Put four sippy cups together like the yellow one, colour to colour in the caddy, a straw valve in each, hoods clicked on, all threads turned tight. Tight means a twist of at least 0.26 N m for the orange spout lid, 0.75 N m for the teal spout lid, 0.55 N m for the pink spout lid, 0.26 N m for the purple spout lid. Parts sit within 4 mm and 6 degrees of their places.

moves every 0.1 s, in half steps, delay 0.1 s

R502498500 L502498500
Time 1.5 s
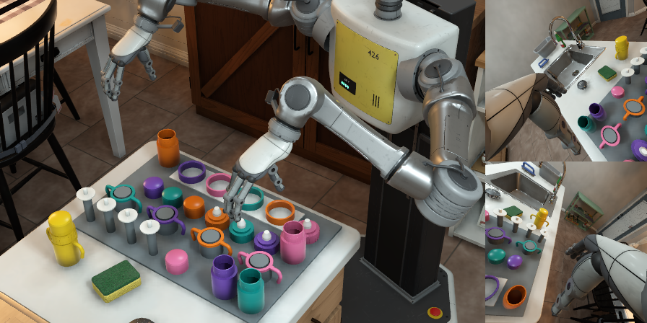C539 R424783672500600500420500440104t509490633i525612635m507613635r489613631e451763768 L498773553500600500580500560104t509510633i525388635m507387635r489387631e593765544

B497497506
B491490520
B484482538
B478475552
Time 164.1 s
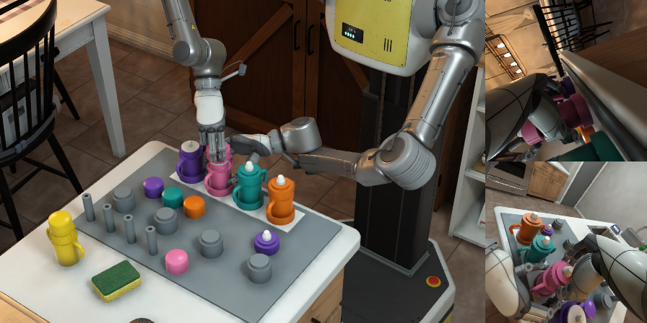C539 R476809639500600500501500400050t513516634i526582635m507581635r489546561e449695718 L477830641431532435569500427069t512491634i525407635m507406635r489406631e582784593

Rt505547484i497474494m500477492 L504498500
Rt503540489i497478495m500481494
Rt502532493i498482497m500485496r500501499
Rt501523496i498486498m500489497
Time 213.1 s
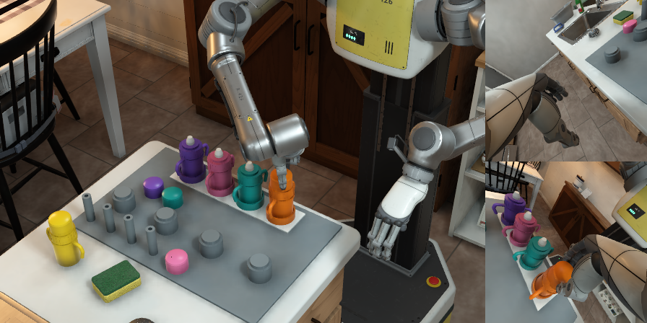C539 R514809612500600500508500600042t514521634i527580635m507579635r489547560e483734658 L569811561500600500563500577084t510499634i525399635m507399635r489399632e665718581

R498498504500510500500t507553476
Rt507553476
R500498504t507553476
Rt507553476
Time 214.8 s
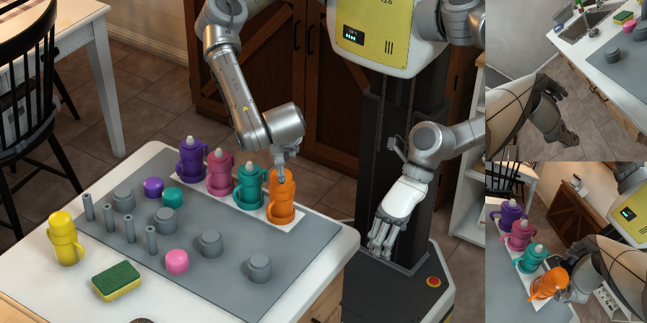C539 R513801612500600500510500600069t512509634i526595636m507594635r489544568e481729660 L569811561500600500563500577084t510499634i525399635m507399635r489399632e665718581

R407496524500420502500i500505500m500505500e493436516
R394498529500408502500i500501500m500501500r500500501e478436531
R388498531500402502500i500498500m500499500e463444544
R388498529500402502500e451450557
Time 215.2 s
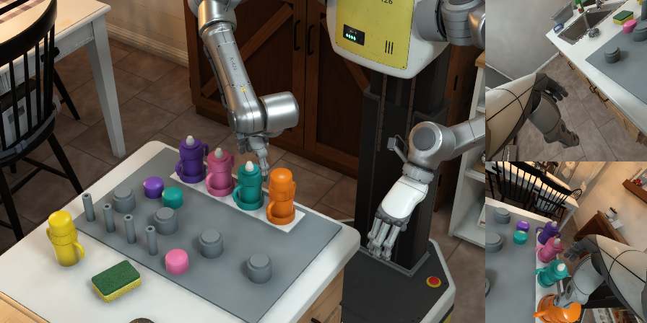C539 R495800616500600499456501590085t511501634i526603636m507602635r489544571e478715665 L569811561500600501563500577084t510499634i525399635m507399635r489399632e665718581

R388502529500402502500e442460568
R388510529500402502500e431476582
R388536529500402502500e429494587
R391564527498404502500
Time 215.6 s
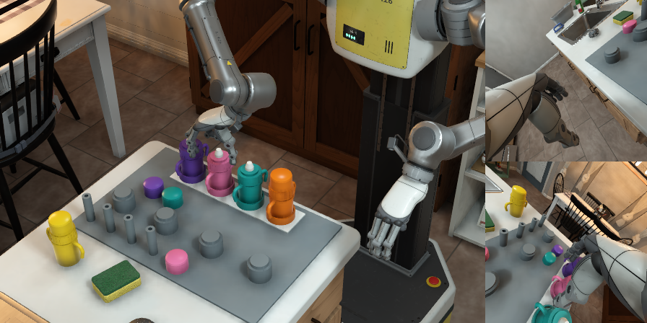C539 R474800621500600499411501545085t510501634i526601636m507602635r489543571e465705680 L569811561500600500563500577084t510499634i525399635m507399635r489399632e665718581

R405582524498416502500
R423586521498432502500
R449576515498454500500
R473558510498474500500
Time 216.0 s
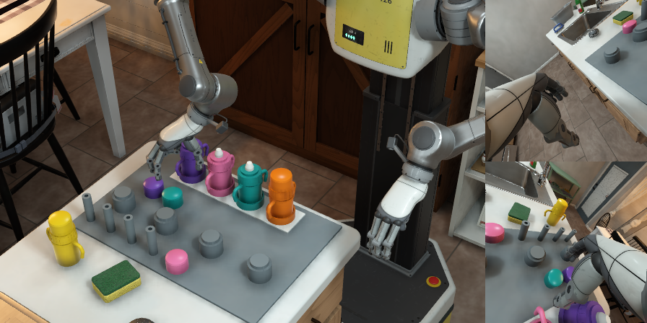C539 R450817626500600500403500476084t510501634i526601636m507602635r489543571e452710696 L569811561500600500563500577084t510499634i525399635m507399635r489399632e665718581

R488536507
R496518504
R500506502498500500500
hold
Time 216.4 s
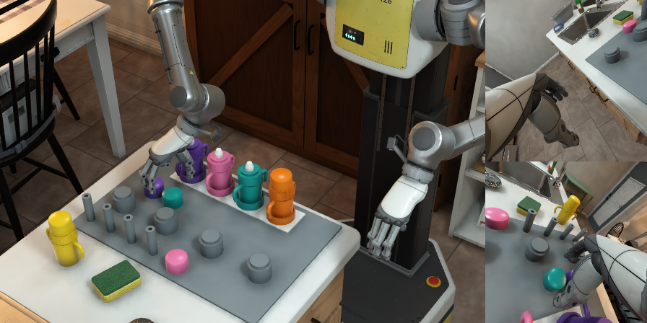C539 R446825628500600500406500465084t510501634i526601636m507602635r489543571e450716698 L569811561500600500563500577084t510499634i525399635m507399635r489399632e665718581

hold
R500510502500500500500t500501500m500498500
R500520502t501505500i500496500m500495500
R500532502t501508500i500493500m500492500
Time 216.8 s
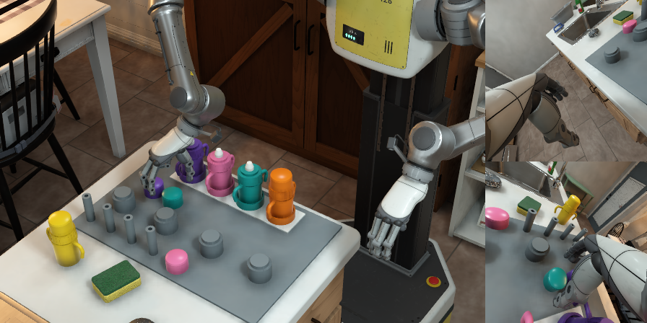C539 R446827627500600499407500464084t511501634i526601636m507601635r489543571e450717698 L569811561500600500563500577084t510499634i525399635m507399635r489399632e665718581

R502536502t502510500i500490500m500490500
R502530504t502511500i500490500m500489500
R500518504t502511500i500490500m500489500
R500508504t502510500i500489500m500489500
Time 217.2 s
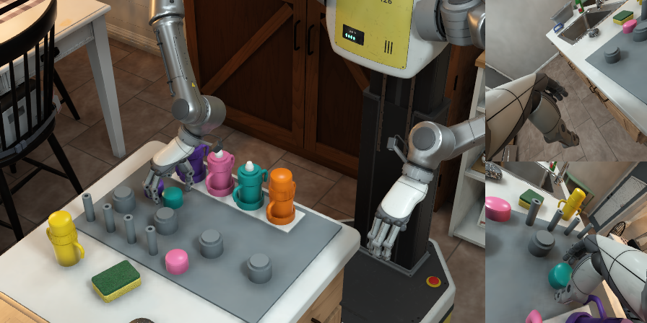C539 R446834627500600499407500464063t512512634i525591636m507590635r489543571e450722696 L569811561500600500563500577084t510499634i525399635m507399635r489399632e665718581

Rt501509500i500489500m500489500
Rt500500501i500489500m500496500
Rt500509499i500496499m500496498
Rt503532492i498488497m500487495r500500497
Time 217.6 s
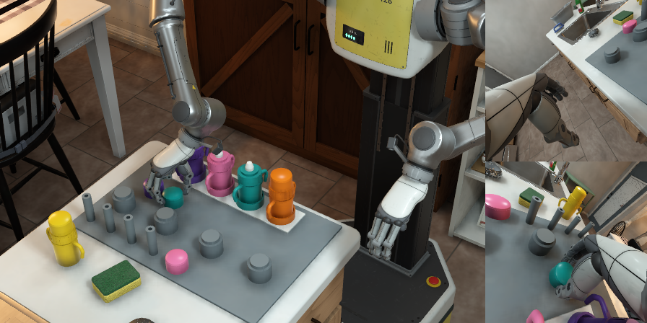C539 R446835627500600499407500464047t513517634i526580636m507580636r489543571e450723695 L569811561500600500563500577084t510499634i525399635m507399635r489399632e665718581

R500498502t506551480i497479493m499478491
R500488502t507554477i497475492m499475490r500500497
R500474504t507554476i497471491m499471489r500500497
R502446504t507553476i497470491r500500497
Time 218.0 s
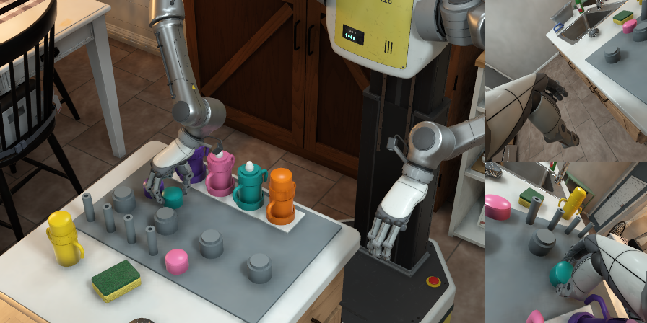C539 R446835627500600499407500464044t514521634i525580636m507580635r489543568e450722695 L569811561500600500563500577084t510499634i525399635m507399635r489399632e665718581

R510418503t506550478i497472491m499473489r500500497
R540402501500498500500t505544484i497476494m499476492r500501497e513432509
R572398499502496500500t505546482i497474493m499475491r500501497e524428496
R606400497502494500500t506551477i497471491m499473489r500501497e533432484
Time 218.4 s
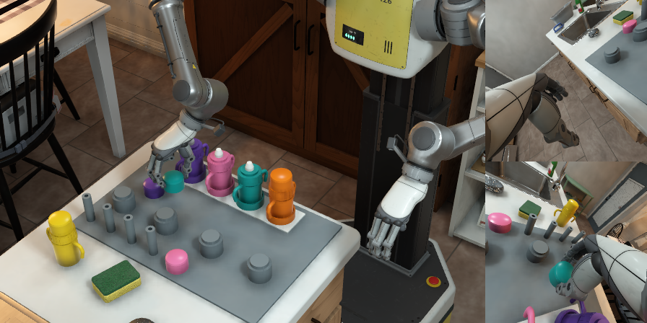C539 R450819627500600499407499464043t514521634i526580636m506580635r489544564e451711699 L569811561500600500563500577084t510499634i525399635m507399635r489399632e665718581

R628410496502492500500t507553475i497470490m499471488e538440474
R636430497502492500500t507553475r500501498e545452457
R628452498502494498500t507553476e549466449
R610476499500496498500t507553476r500502499
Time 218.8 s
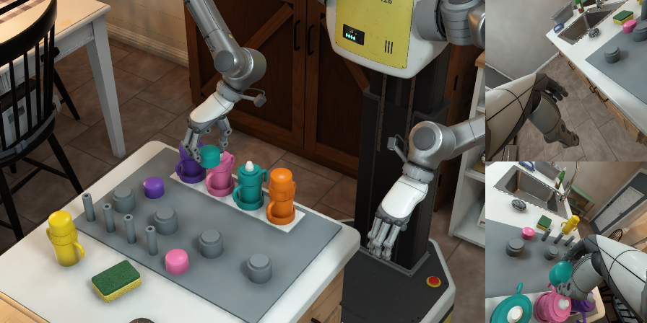C539 R475800626499600499409499459043t514521634i527580636m506580635r489545561e459697694 L569811561500600500563500577084t510499634i525399635m507399635r489399632e665718581

R588496498500496498500t507553476
R554522501t507553476
R526542502502498500500t507553476
R508540503t506550478i496472491m500473489
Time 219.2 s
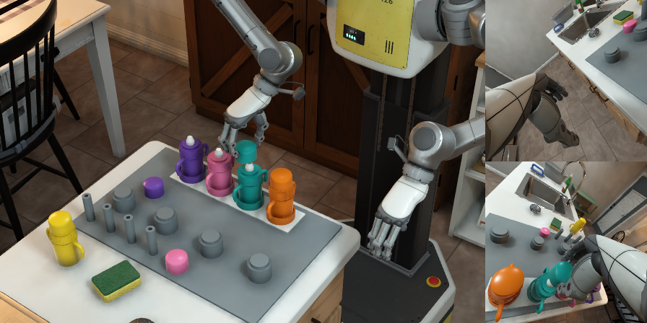C539 R494799625500600499410500457043t514521634i527580636m506580635r489547560e467696684 L569811561500600500563500577084t510499634i525399635m507399635r489399632e665718581

R502526504t505544483i496476493m500477491r499500499
R500512504t504539486i496478494m500479493
Rt504539486
Rt504540486
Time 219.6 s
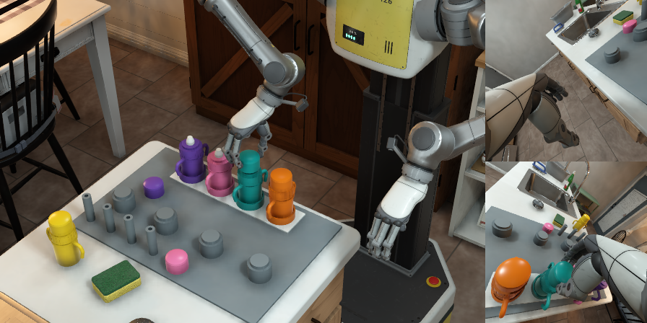C539 R495805625500600500410500456044t514521634i526580636m507580635r489547559e468700680 L569811561500600500563500577084t510499634i525399635m507399635r489399632e665718581

Rt504540487r500500501
Rt504540487
R500502502t504540487
R500504502t504540486
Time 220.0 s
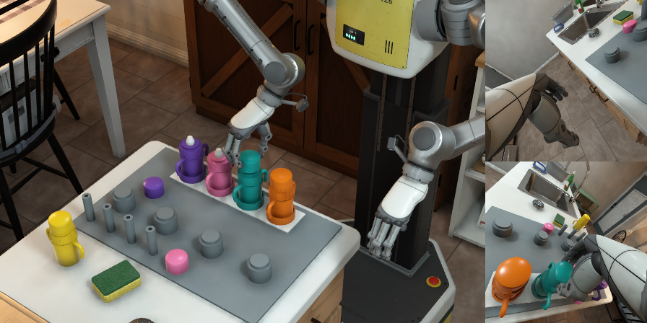C539 R495805625500600500410500456044t514520634i526580636m507580635r488547560e468700680 L569811561500600500563500577084t510499634i525399635m507399635r489399632e665718581

R500508502t504540486
R500508502t504540486
R500510502t504540487
R500510502498500500500t504540487
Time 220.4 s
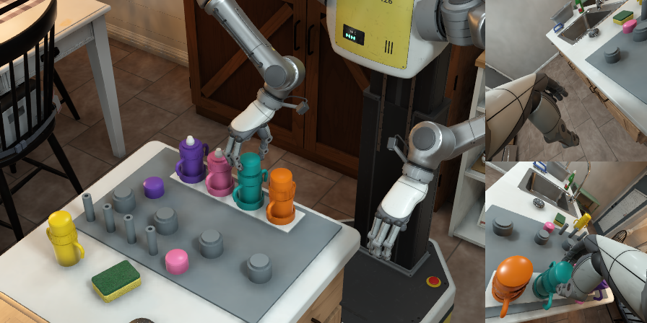C539 R495807625500600500410500456044t514520634i526580635m507580635r488547560e468701679 L569811561500600500563500577084t510499634i525399635m507399635r489399632e665718581

R500510504t504540487
R500510504t504540486
R500514504t505545483i497476493m499477491
R500518502t506550479i497473492m499474490
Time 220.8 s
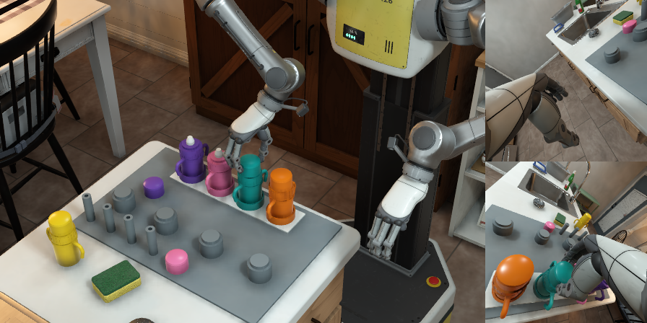C539 R495809625500600499410499456044t514521634i526580635m507580635r488547560e468703679 L569811561500600500563500577084t510499634i525399635m507399635r489399632e665718581

R498522502t507554476i497471491m499472489
R498526504t507553476i497471491
R500528502t507553476
R500532502t507553476m498472489
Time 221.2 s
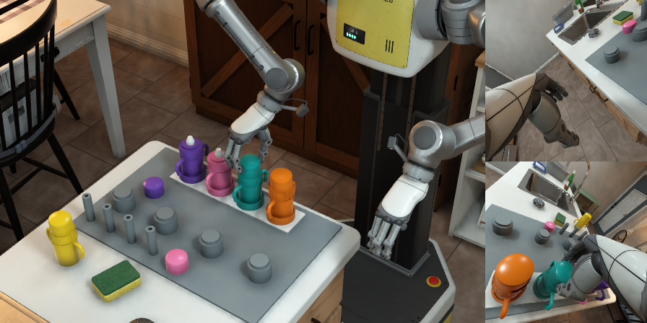C539 R495809625500600499410499456043t514521634i526580635m508580635r488547560e467703679 L570811561500600500563500577084t510499634i525399635m507399635r489399632e664718581

R498500502t507553476
Rt507553477
Rt507554476
Rt507554476
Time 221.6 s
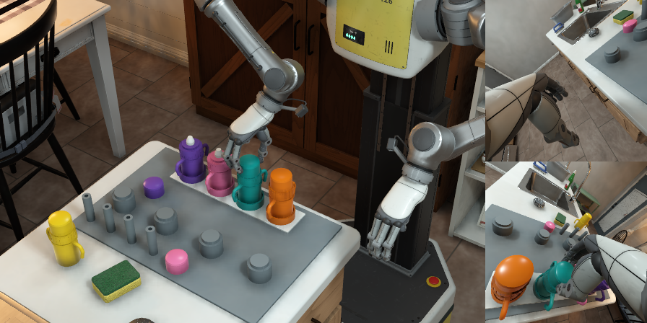C539 R495809625500600500410500456043t514520634i526579635m506579635r488547560e467703679 L569811560500600501563500577084t510499634i525399635m507399635r489399632e664719581

Rt507554476
Rt507554476
R502502502t507554476
R502500502t507554476
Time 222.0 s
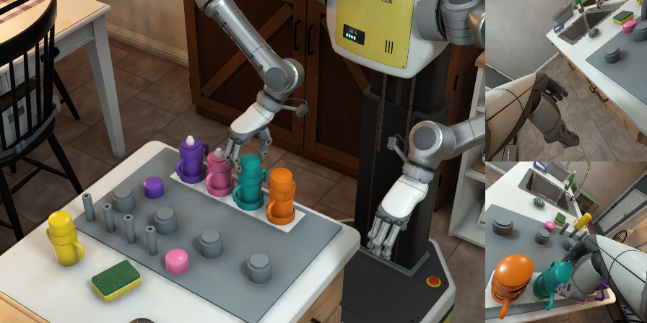C539 R495809625500600499410500456043t514520634i526579635m506579635r488547560e467703679 L569811561500600500563500577084t510499634i525399635m507399635r489399632e665718581

R500498504500494500500t507554476
R500498504500486500500t507554476
R500498504500480500500t507554476
R500498504500478500500t505548481i497475493m500476491r500500499
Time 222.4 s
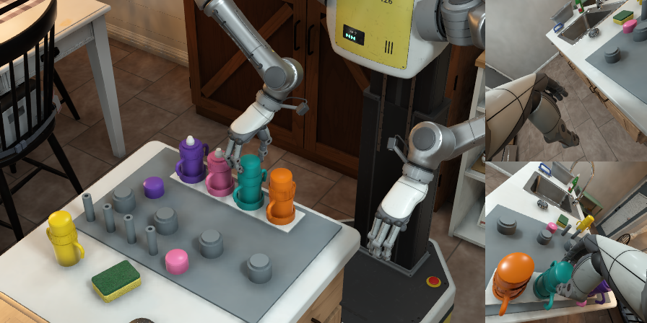C539 R495809625500600500413500450043t514520634i526579635m506579635r488547560e467702680 L569811561500600501563500577084t510499634i525399635m507399635r489399632e665718581

R500498504500484498500t504541486i498479494m500480493
Rt504540487i498479495
R500498504500498500500t504540487
Rt504540487r500500501
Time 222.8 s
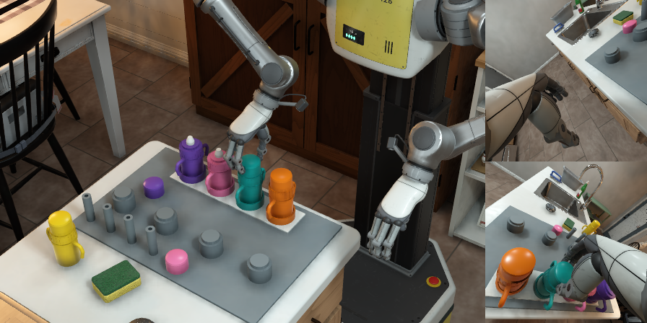C539 R495809625500600500418500442044t514520634i526579635m506579635r488547559e465702682 L569811561500600500563500577084t510499634i525399635m507399635r489399632e665718581

Rt504541487
Rt501521496i499489498m500490497
Rt500501500i500501500m500499500r500500499
Rt500500499m500501500
Rt500500499i500501500
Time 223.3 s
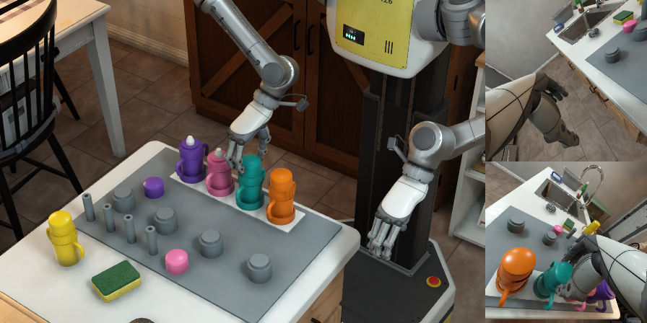C539 R495809625500600500419500442046t513518634i526579635m506580635r488547560e465702682 L569811561500600500563500577084t510499634i525399635m507399635r489399632e665718581

Ri500501500m500501500
Rt500500501i500501500
R500490504t499497500i500505500m500505500r500500501
R500476504t499493500i500508500m500509500r500498505
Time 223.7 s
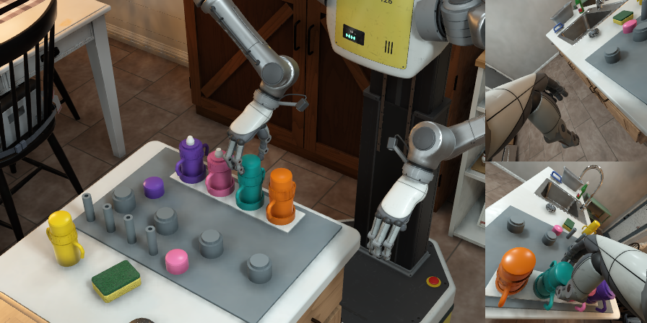C539 R495809625500600500419500442050t513517634i526582636m506582635r488547559e465702682 L569811561500600500563500577084t510499634i525399635m507399635r489399632e665718581

R498464504t499493500i500510500m500511500r501497508
R496454502t499492500i500510500m501511500r501498508
R480460507500508500500t499492500i500510500m501510500r500499506
R453476513500522500500t499491500i500510500m500510500r500500504
